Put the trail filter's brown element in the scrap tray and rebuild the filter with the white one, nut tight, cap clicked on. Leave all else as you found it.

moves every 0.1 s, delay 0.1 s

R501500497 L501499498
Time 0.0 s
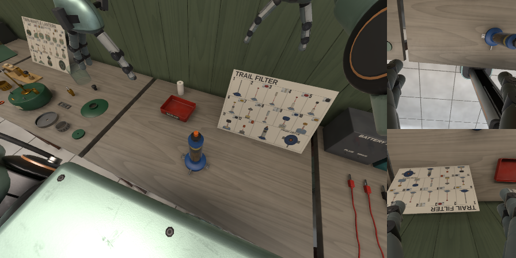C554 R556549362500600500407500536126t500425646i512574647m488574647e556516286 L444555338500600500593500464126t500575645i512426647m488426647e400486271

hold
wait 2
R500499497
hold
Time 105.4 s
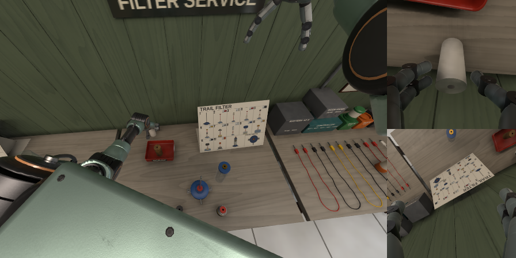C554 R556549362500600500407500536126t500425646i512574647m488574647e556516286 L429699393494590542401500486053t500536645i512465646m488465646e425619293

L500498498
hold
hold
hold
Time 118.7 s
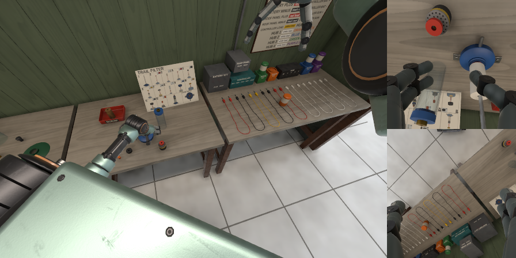C554 R556549362500600500407500536126t500425646i512574647m488574647e556516286 L440682372500591542403510478050t500534645i512467647m488467646e410620273

L524524491502500496500
L512523494
L503514497501500498500
hold
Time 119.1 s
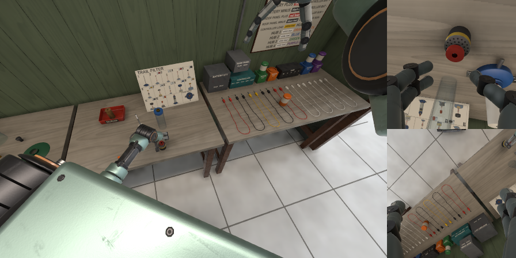C554 R556549362500600500407500536126t500425646i512574647m488574647e556516286 L449692369504590544404515478050t500534645i512467647m488467646e420626269

L500499499500500500500
hold
hold
hold
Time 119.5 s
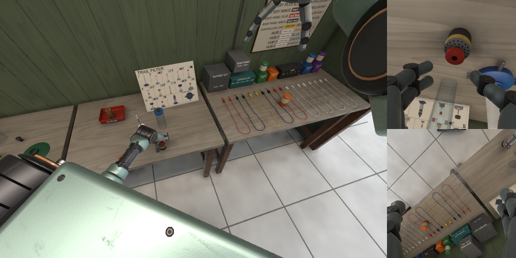C554 R556549362500600500407500536126t500425646i512574647m488574647e556516286 L449693369505590544404516478050t500534645i512467647m488467646e421626269

hold
L500508498t500499500i500501500
L500516498t500496500i500504500m500503500
L501517499t500497500i500503500
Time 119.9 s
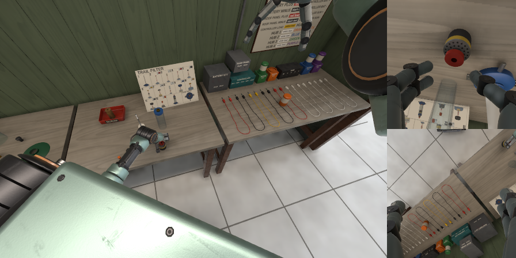C554 R556549362500600500407500536126t500425646i512574647m488574647e556516286 L449695369505590544404516478050t500534645i512467647m488467646e421626269

L501512499t500497500
L501506499t500492499i500506499m500507499
Lt500499500i500502500m500501500
Lt500495499i500505499m500504499
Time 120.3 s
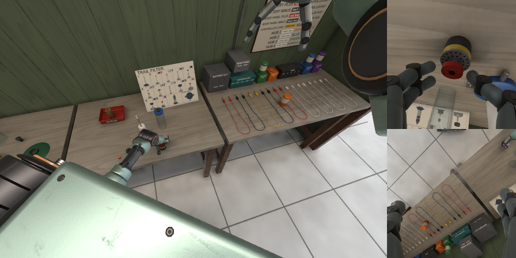C554 R556549362500600500407500536126t500425646i512574647m488574647e556516286 L449700369505590544404516478039t500528645i512472646m488472646e424627269

L500499498t500503501i500499501m500499501
Lt500497501i500503501m500503501
Lt500491501i500510501m500511501
Lt500497499i500503499m500502499
Lt500497500i500503500m500503500
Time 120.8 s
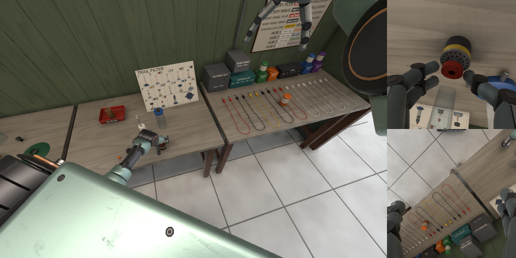C554 R556549362500600500407500536126t500425646i512574647m488574647e556516286 L449700369505590544404516478028t500523646i512477647m488477647e424627269

Lt500499500i500502500m500501500
Lt500494499i500505499m500505499
Lt500492498i500507498m500507499
Lt500491497i500508497m500507498
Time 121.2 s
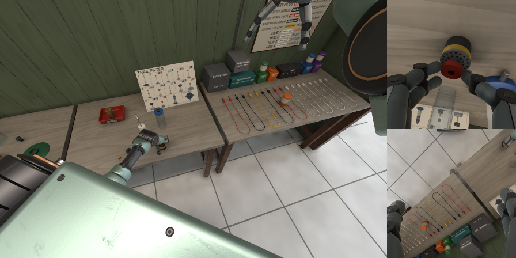C554 R556549362500600500407500536126t500425646i512574647m488574647e556516286 L449700369505590544404516478024t500521645i512479647m488480646e424627269

hold
Li500509498m500504499
Li500510497
Lm500501500
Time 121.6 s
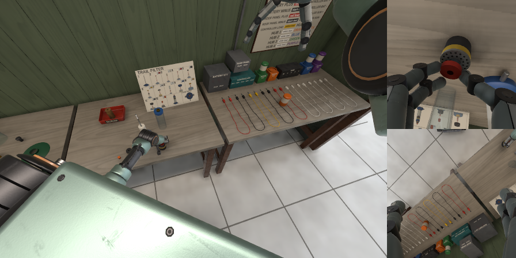C554 R556549362500600500407500536126t500425646i512574647m488574647e556516286 L449700369505590544404516478019t500519645i512478647m488486645e424627269

L500498499
L500493499
L500486499
L499475499500499499500
L497465500500497499500
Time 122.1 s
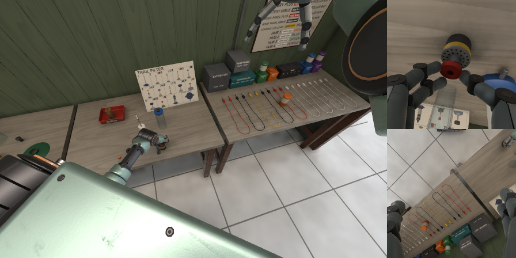C554 R556549362500600500407500536126t500425646i512574647m488574647e556516286 L449698369505590544404516478019t500519645i512479647m488486645e423626269

L492456502500496499500
L486453504500495500500
L478453506500495499500
L473456508500495499500
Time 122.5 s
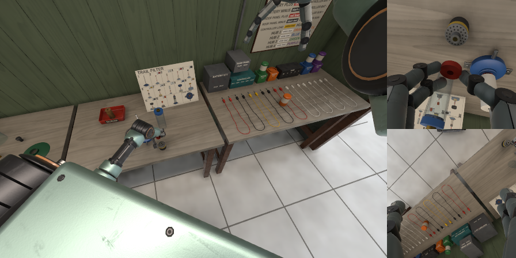C554 R556549362500600500407500536126t500425646i512574647m488574647e556516286 L445681370503590544405517473019t500519645i512479647m488486645e414623270

L469458510500495499500
L468460510500495500500
L468461510501495500500
L467461511501495499500
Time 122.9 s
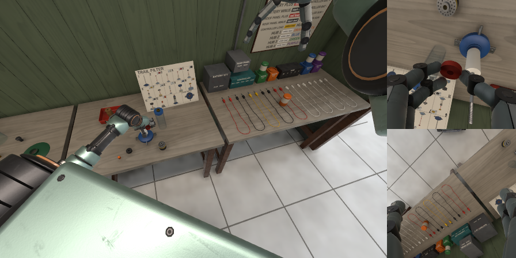C554 R556549362500600500407500536126t500425646i512574647m488574647e556516286 L433664374501590544408518466019t500519645i512479647m488486645e397611276

L469467518500494499500
L472475526500494499500
L481490528500495499500
L490501525501496500500
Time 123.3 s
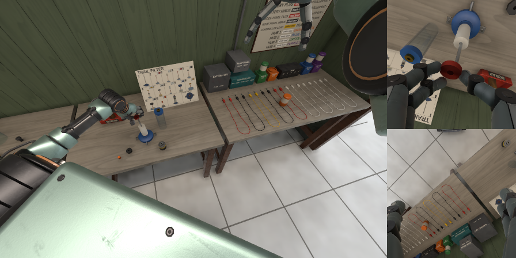C554 R556548362500600500407500536126t500425646i512574647m488574647e557516286 L420651382498589545411519459019t500519645i512479647m488486645e387596284

L498507514
L501507504
L501504498
hold
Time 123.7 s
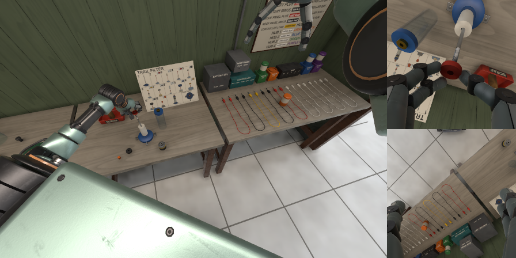C554 R556549362500600500407500536126t500425646i512574647m488574647e556516286 L417653389497589545412519456019t500519645i512479647m488486645e392601287

L500499498500500500500
hold
hold
L500501499
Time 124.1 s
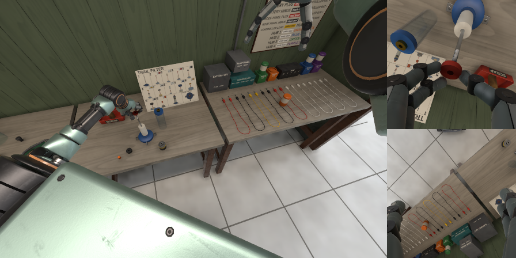C554 R556548362500600500407500536126t500425646i512574647m488574647e557516286 L417653389497589545412520456019t500519645i512479647m488486645e393602287

L500502498
L500503497
L500502498
L500503498
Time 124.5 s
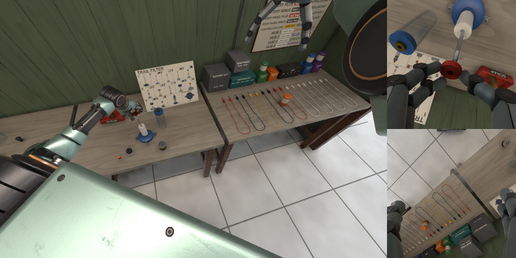C554 R556549362500600500407500536126t500425646i512574647m488574647e556516286 L417655389497589545412519456019t500519645i512479647m488486645e393602287

L500502499
hold
L501499499
L501499498
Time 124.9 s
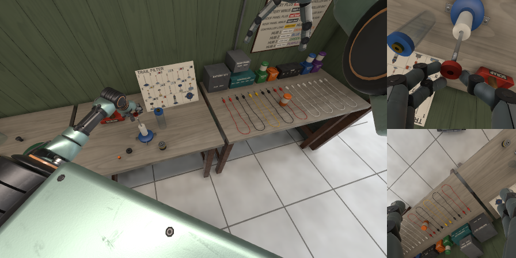C554 R556549362500600500407500536126t500425646i512574647m488574647e556516286 L417656389497589545412519456019t500519645i512479647m488486645e394603287

hold
L500500498
L500509498
L501520498
L501527499
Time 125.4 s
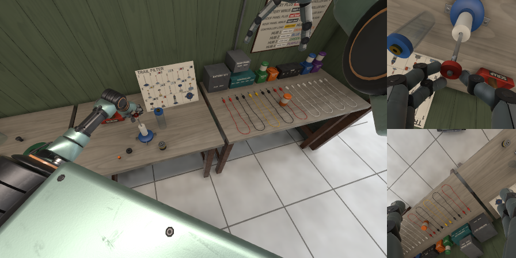C554 R556549362500600500407500536126t500425646i512574647m488574647e557516286 L417659389497589545412519456019t500519645i512479647m488486645e394604286

L501528499499500500500
L501527499
L500527498
L500526498
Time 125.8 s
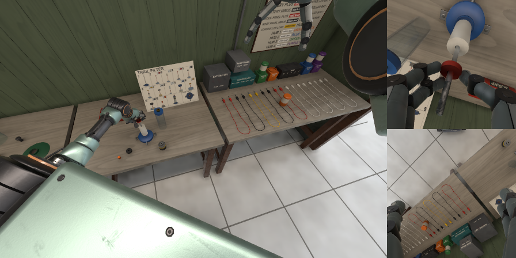C554 R556549362500600500407500536126t500425646i512574647m488574647e556516286 L417671389497590544412519456019t500519645i512479647m488486645e400609286

L501524499
L501519499
L500512498500500500500
L500505498
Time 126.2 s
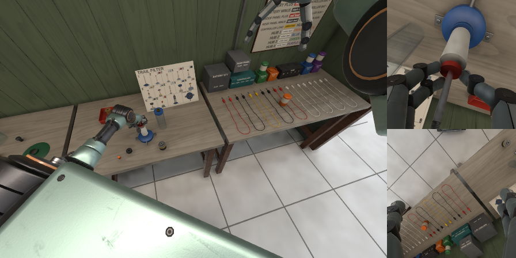C554 R556549362500600500407500536126t500425646i512574647m488574647e556516286 L417681389497590544412519456019t500519645i512479647m488486645e406613286

hold
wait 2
L501499499t500496499i500508498
Lt500499500i500503499
Lt500501500i500499500m500499500
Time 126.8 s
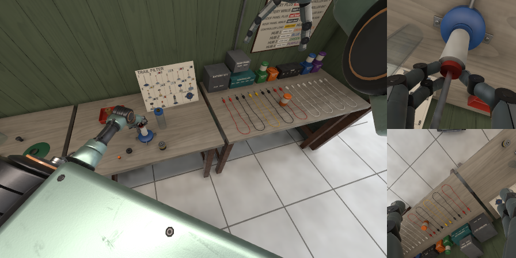C554 R556549362500600500407500536126t500425646i512574647m488574647e556516286 L417682389497590544412519456019t500519645i512479647m488486645e406614286

Lt500502500i500498500m500498500
Lt500503500i500497500m500496500
Lt500505500i500496500m500495500
Lt500509501i500495500m500490501
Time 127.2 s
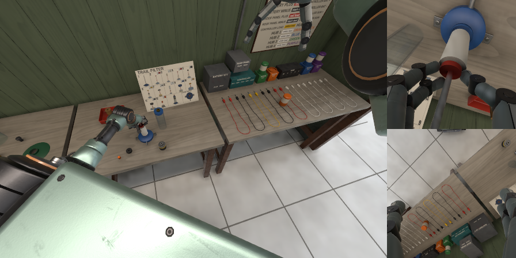C554 R556549362500600500407500536126t500425646i512574647m488574647e556516286 L417682389497590544412519456023t500520645i512476647m488485645e406614286

Lt500510501i500497500m500491502
Lt500506501m500492502
Lt500501500
hold
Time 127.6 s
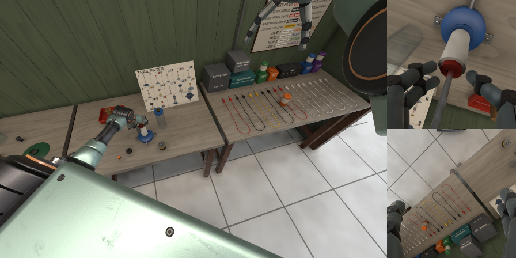C554 R556549362500600500407500536126t500425646i512574647m488574647e556516286 L417682389497590544413519456038t500529645i512472647m488475646e406614286

hold
L500486499t500508500i500492500m500491500
L501476496499501500500t500509500i500491500m500490500
L504476485496505501500
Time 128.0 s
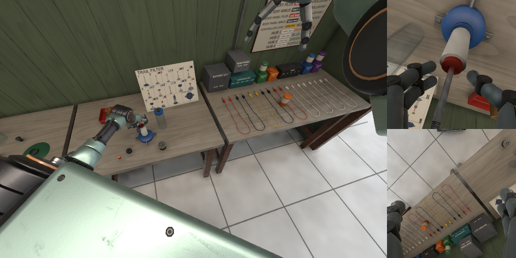C554 R556549362500600500407500536126t500425646i512574647m488574647e556516286 L417679389497590544413519456045t500532645i512469647m488470647e405613286

L508484472492509503500
L517493469489512504500
L526503473488513503500
L535513479488513503500
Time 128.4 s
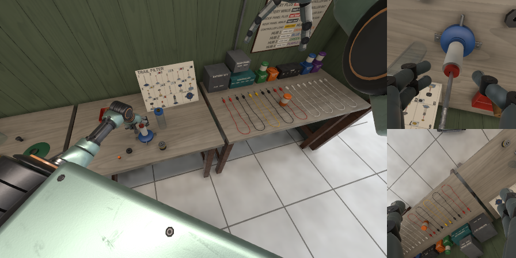C554 R556548362500600500407500536126t500425646i512574647m488574647e557516286 L422674379499594533407511466057t500537645i512464647m488464647e401611283

L539519484488513503500
L542521486488514503500
L541522486489514502500
L537525486489513502500
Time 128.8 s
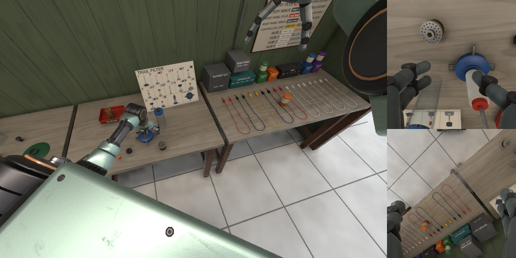C554 R556549362500600500407500536126t500425646i512574647m488574647e556516286 L438683372500599516401503484057t500538645i512464647m488464647e414618285

L530527488489512502500
L520526492491511501500
L510522496493508500500
L502513498496504500500
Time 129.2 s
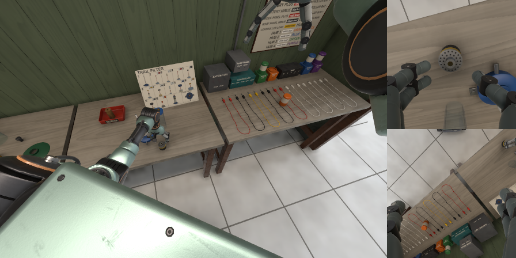C554 R556549362500600500407500536126t500425646i512574647m488574647e556516286 L449694368500600502400500501057t500538645i512464647m488464647e430622289

hold
L500499499
L500498499501500500500
hold
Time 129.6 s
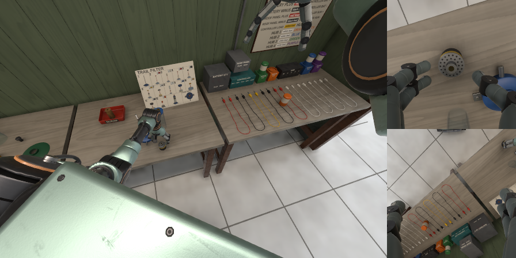C554 R556549362500600500407500536126t500425646i512574647m488574647e556516286 L449697368500600500400500503057t500538645i512464647m488464647e433621291

L501500498
L501509499
L500518499
L500522499
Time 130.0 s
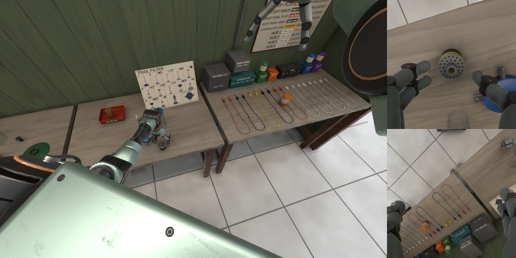C554 R556549362500600500407500536126t500425646i512574647m488574647e556516286 L449699368500600500400500503057t500538645i512464647m488464647e433622292

L500520498
L500516498
L500511498
L500505498
